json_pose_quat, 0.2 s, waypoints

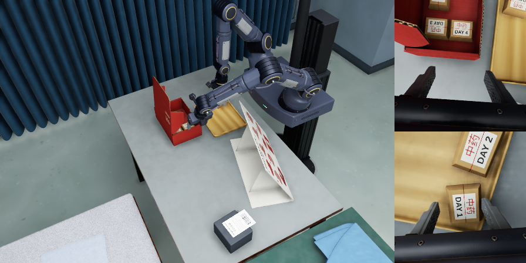R 326 -170 816, 10 3 -99, 26 -97 0, 69. L 563 31 920, 1 -42 -91, -100 -1 -1, 80. Base. Camera 1046 1159 2132, -27 -64 -72, -89 44 -6
{"right": {"position": [0.326, -0.170, 0.816], "rotation": [0.006, -0.990, -0.131, -0.050], "gripper": 0.069}, "left": {"position": [0.563, 0.031, 0.920], "rotation": [0.149, 0.692, -0.689, 0.158], "gripper": 0.080}, "base": [0.000, 0.000, 0.000]}

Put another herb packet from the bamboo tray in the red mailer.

{"right": {"position": [0.324, -0.164, 0.814], "rotation": [0.006, -0.990, -0.129, -0.052]}, "left": {"rotation": [0.148, 0.695, -0.686, 0.159]}}
